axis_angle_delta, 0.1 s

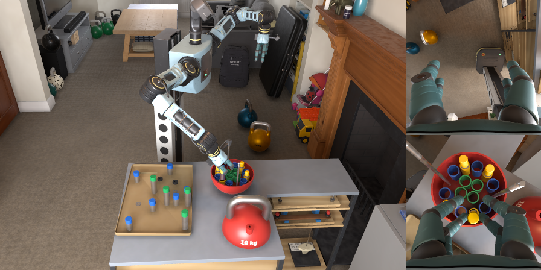R 351 -463 152, 31 40 -86, 79 -61 0, 32, tips 19 -24 131, 19 24 131, -19 16 131, -19 -17 132. L 367 271 426, 0 0 -100, 0 -100 0, 112, tips 19 66 131, 19 -66 131, -19 -66 131, -19 66 131. Base. Camera 601 -1674 1158, -24 80 -56, 95 30 2

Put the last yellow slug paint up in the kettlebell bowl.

right position: -0.1 0.0 -0.2; rotation: -0.41 0.91 0.10 0.1; gripper: 3.1; index: 0.0 0.0 0.0; middle: 0.0 -1.1 -0.4; ring: 0.0 1.0 -0.3
left position: 0.0 0.0 0.0; rotation: -0.57 -0.82 0.02 0.1
base: 0.0 0.0 0.0
